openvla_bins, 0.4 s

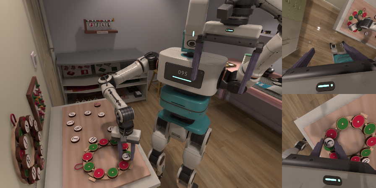R -72 311 827, -3 87 49, -98 -12 16, 48. L 230 -37 504, -4 87 49, -82 -31 48, 128. Base. Camera 745, 4 -87 -49

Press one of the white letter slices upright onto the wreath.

128 130 129 128 128 128 75 128 128 128 128 128 128 255 128 128 128
